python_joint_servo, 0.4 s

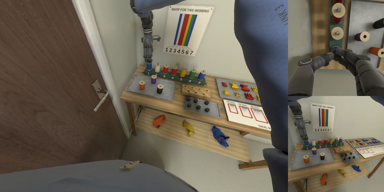R joints 119 -12 -126 64 -74 43 -19, 849 183 134, -4 -12 -99, -100 3 4, 8, tips 0 -17 175, 15 10 176, -15 18 177. Torso joints 588. Base. Camera 132 21 540, 63 18 -76, 28 -96 0
arm.servo_j([2.077, -0.204, -2.191, 1.117, -1.290, 0.752, -0.325])
arm.gripper.move(0.008)
arm.move_thumb(0.000, -0.017, 0.175)
arm.move_index(0.015, 0.010, 0.176)
arm.move_middle(-0.015, 0.018, 0.177)
torso.move(0.588)
base.move(0.000, 0.000, 0.000)

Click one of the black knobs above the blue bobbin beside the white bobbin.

arm.servo_j([2.066, -0.201, -2.189, 1.124, -1.284, 0.738, -0.316])
arm.gripper.move(0.000)
arm.move_thumb(0.000, -0.018, 0.175)
arm.move_index(0.015, 0.009, 0.176)
arm.move_middle(-0.015, 0.017, 0.177)
